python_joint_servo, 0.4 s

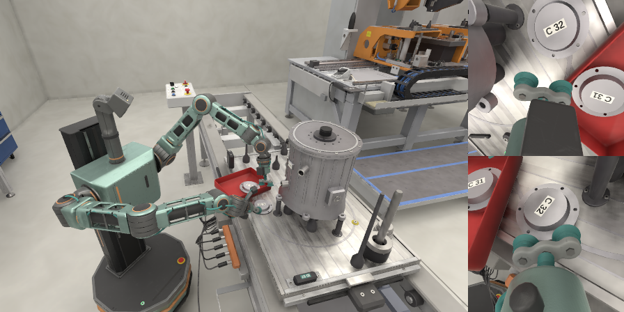R joints 102 -5 79 58 33 -28 89, 618 224 39, 7 77 -63, 100 -9 0, 40. L joints 149 19 -6 91 -6 -44 -107, 613 356 80, 26 -24 -94, -96 5 -28, 40. Torso joints 443. Camera 994 -561 830, -45 73 -51, 86 52 -1
right.servo_j([1.781, -0.094, 1.382, 1.008, 0.569, -0.483, 1.556])
right.gripper.move(0.040)
left.servo_j([2.601, 0.338, -0.100, 1.584, -0.102, -0.774, -1.867])
left.gripper.move(0.040)
torso.move(0.443)

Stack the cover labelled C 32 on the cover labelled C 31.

right.servo_j([1.769, -0.120, 1.375, 0.969, 0.562, -0.494, 1.552])
left.servo_j([2.600, 0.338, -0.099, 1.583, -0.102, -0.775, -1.865])
